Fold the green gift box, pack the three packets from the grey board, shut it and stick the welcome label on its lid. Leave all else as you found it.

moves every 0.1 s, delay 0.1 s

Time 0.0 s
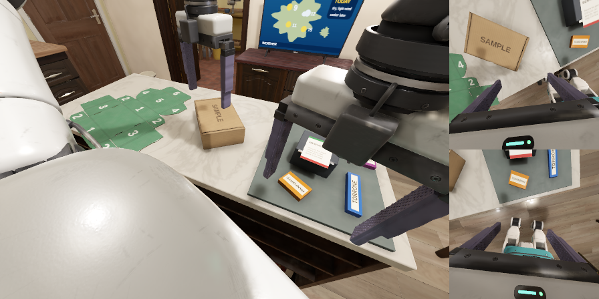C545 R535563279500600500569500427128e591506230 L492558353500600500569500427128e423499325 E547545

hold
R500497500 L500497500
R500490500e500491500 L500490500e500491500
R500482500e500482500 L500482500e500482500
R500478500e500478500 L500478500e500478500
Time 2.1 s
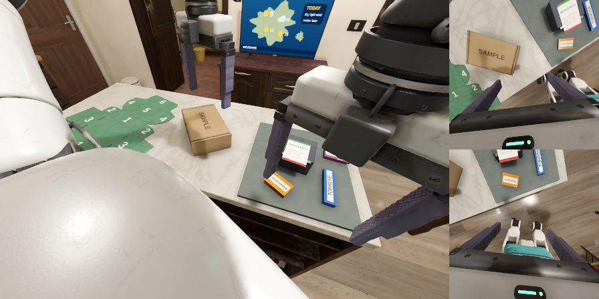C545 R535563279500600500569500427128e591506232 L493559353500600500569500427128e422499324 E547545

R501500500 B486501447
B485501442
B483501436
B482501432
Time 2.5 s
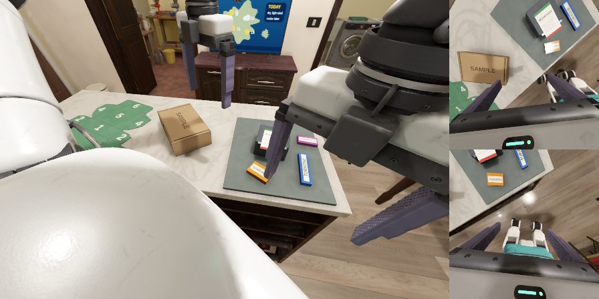C545 R535563279500600500569500427128e592506233 L493559353500600500569500427128e422499324 E547545

L501500499 B481501429
B481501425
B480501422
B479502420
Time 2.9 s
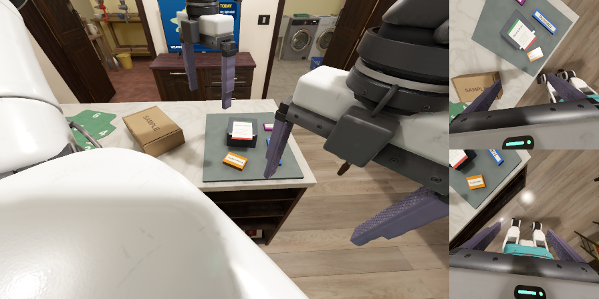C545 R535563279500600500569500427128e592506234 L493559353500600500569500427128e421499323 E547545

B479502418
B478502417
B478501416
R500500499 B478501416
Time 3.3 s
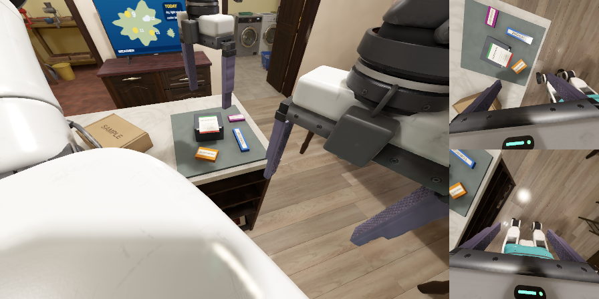C545 R535563279500600500569500427128e592506234 L493559353500600500569500427128e421499323 E547545

B478502416
B478502417
B479502419
B480502421
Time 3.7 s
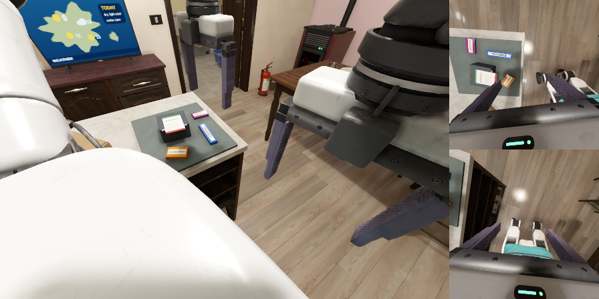C545 R535563279500600500569500427128e592506234 L493559353500600500569500427128e422499323 E547545

B480501424
B481501427
B482501431
B483501435
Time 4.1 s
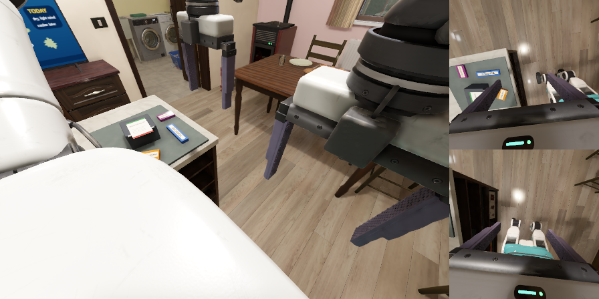C545 R535563279500600500569500427128e592506233 L493559353500600500569500427128e422499324 E547545

B484501439
B485501444
B487501450
L499500501 B489500455
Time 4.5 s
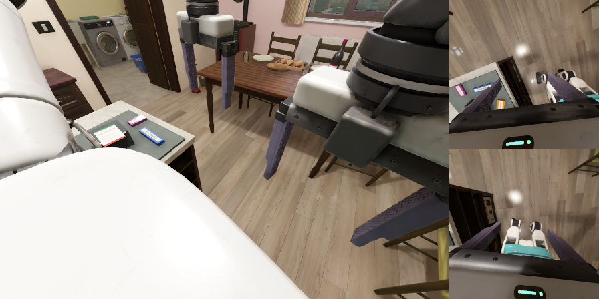C545 R535563279500600500569500427128e592506232 L493559353500600500569500427128e422499324 E547545

R500500501 B490500461
R500500501 B491500468
B493500474
L499500500 B495500481
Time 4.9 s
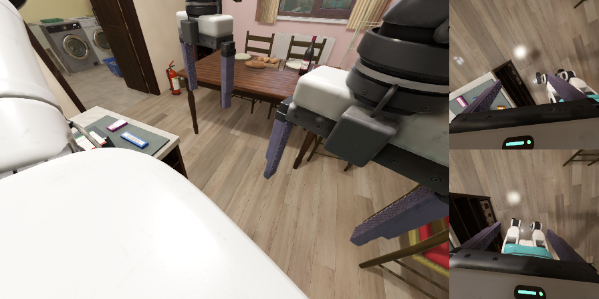C545 R535563279500600500569500427128e591506231 L493559353500600500569500427128e423499324 E547545

B497500488
R499500500 L499500500 B499500495
B497500500
B492500505
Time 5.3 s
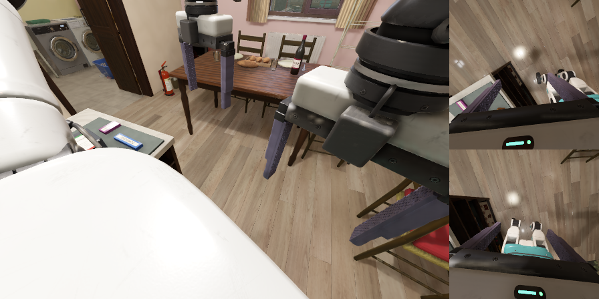C545 R535563279500600500569500427128e591506230 L493558353500600500569500427128e423499325 E547545

B485500510
B478500515
B471500520
B465499524
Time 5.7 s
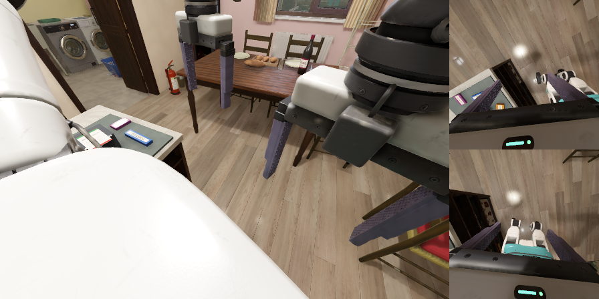C545 R535563279500600499569500427128e592506230 L492559353500600500569500427128e425499326 E547545

L498500500 B460499528
B455499531
B449499535
B444498538
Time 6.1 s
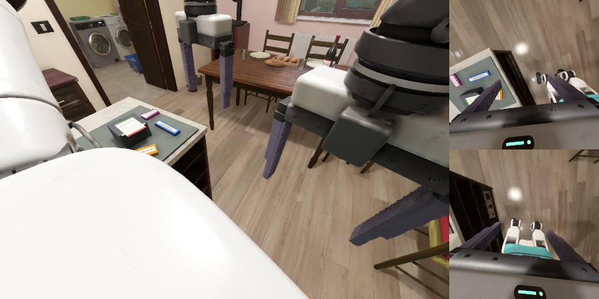C545 R535563279500600499569500427128e593506230 L492559353500600500569500427128e426500327 E547545

R499499500 B440497541
B437497543
B434497546
B431497547
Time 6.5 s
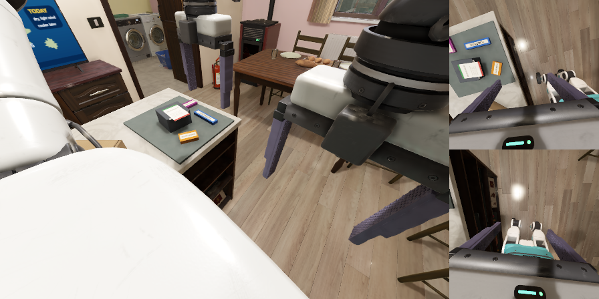C545 R535563279500600499569500427128e594506231 L492559353500600500569500427128e427500328 E547545

B430497548
R500500499 B429497549
B428497550
B427497550
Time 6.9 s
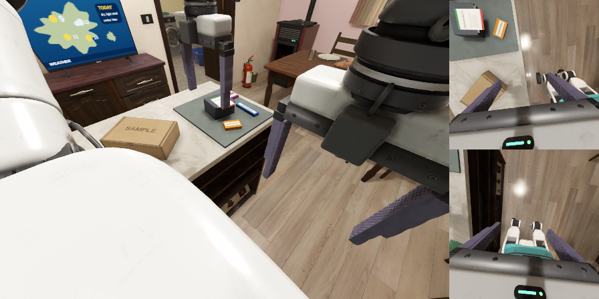C545 R535563279500600499569500427128e594506231 L492559353500600500569500427128e428500328 E547545

B428497550
B430496549
B432497547
B435497545
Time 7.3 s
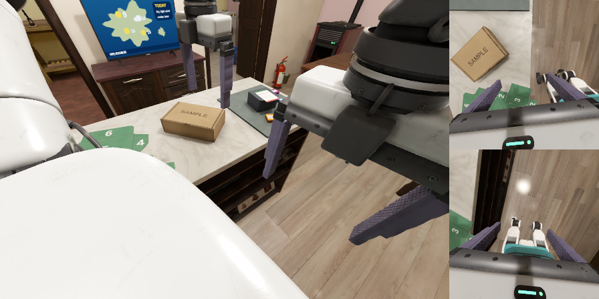C545 R535563279500600499569500427128e594506231 L492559353500600500569500427128e428500328 E547545

B438498543
B441498540
B445498537
B450498534
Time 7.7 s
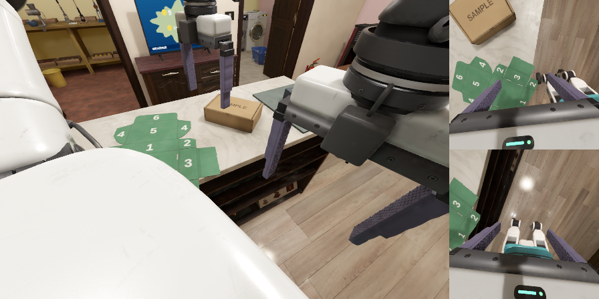C545 R535563279500600500569500427128e593506231 L492559353500600500569500427128e427500328 E547545

B456499531
B462499527
B467499522
B473500518
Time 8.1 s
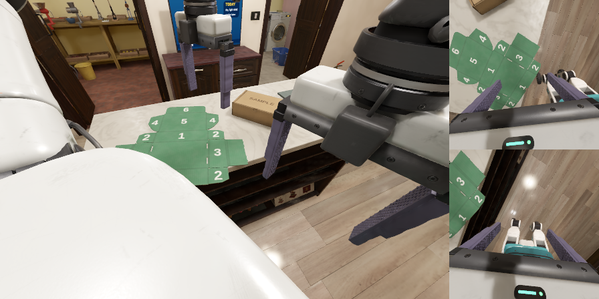C545 R535563279500600500569500427128e593506231 L492559353500600500569500427128e425500326 E547545

L502500500 B480500514
R501500500 B487500510
B493500505
L501500500 B499500503
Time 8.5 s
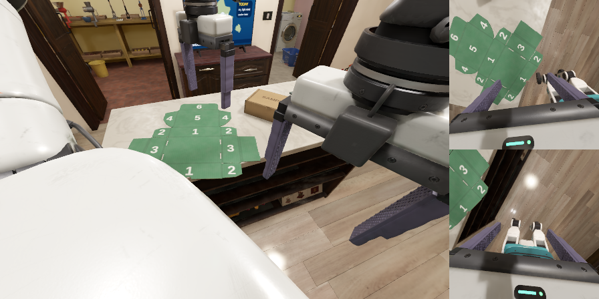C545 R535563279500600500569500427128e591506230 L493559353500600500569500427128e424500325 E547545

B503500508
B505500517
R500501501 B506500526
B508500534
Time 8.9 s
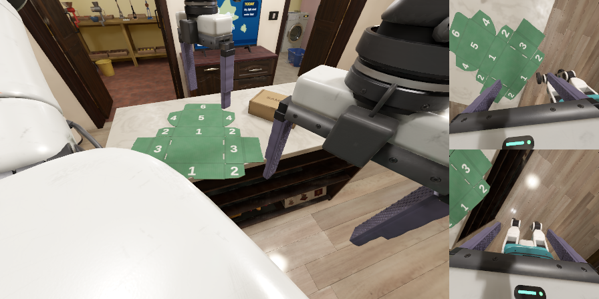C545 R535563279500600500569500427128e591506229 L492559353500600500569500427128e424499325 E547545

L499500500 B510500541
R500500501 B512501549
B514501556
B516501562
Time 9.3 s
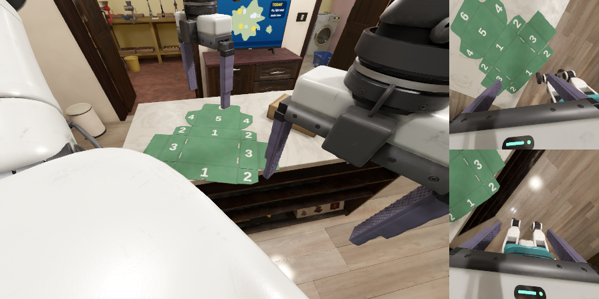C545 R535563279500600500569500427128e591506227 L492559353500600500569500427128e425500326 E547545

R499500500 L499500500 B517501567
B518501571
B519501575
B520501578
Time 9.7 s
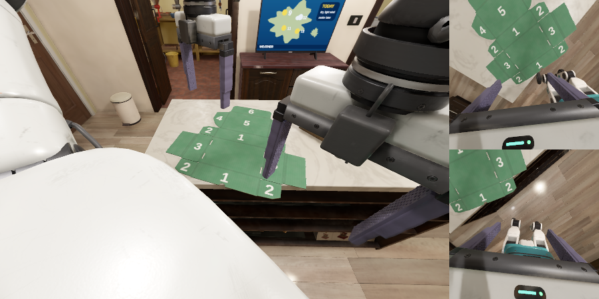C545 R535563279500600500569500427128e590506227 L492559353500600500569500427128e425500326 E547545

B521502580
B521502582
B521502582
L499500500 B520501581
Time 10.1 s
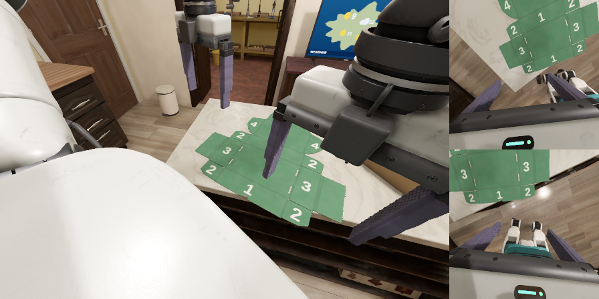C545 R535563279500600499569500427128e590506226 L492559353500600500569500427128e425500326 E547545

B520501579
B520501577
B519502574
B518502570
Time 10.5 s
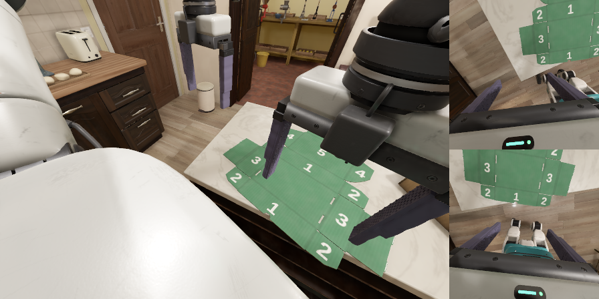C545 R535563279500600499569500427128e590506227 L492559353500600500569500427128e425500326 E547545

B516501565
B515500559
L501500499 B513500553
B512501546
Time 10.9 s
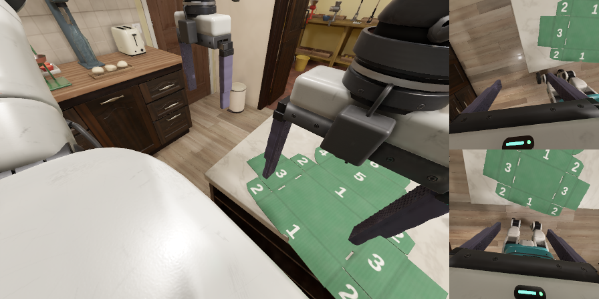C545 R535563279500600499569500427128e590506228 L492559353500600500569500427128e424500325 E547545

B510501538
R500500500 B508500530
B505500522
R501500499 L501499499 B503500514
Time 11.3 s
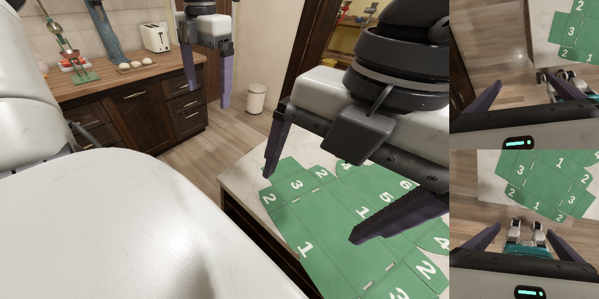C545 R535563279500600499569500427128e591506229 L492559353500600500569500427128e423500325 E547545

L501500500
hold
hold
hold
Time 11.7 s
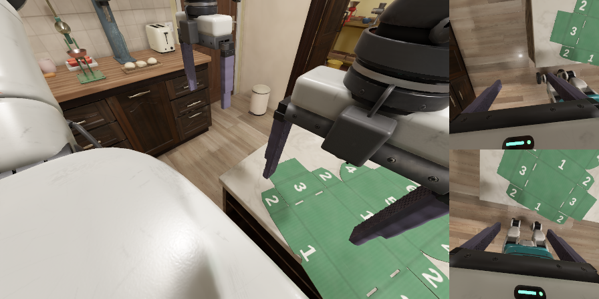C545 R535563279500600500569500427128e591506230 L492559353500600500569500427128e423500325 E547545

hold
E498500
E484500
E457500
E423501
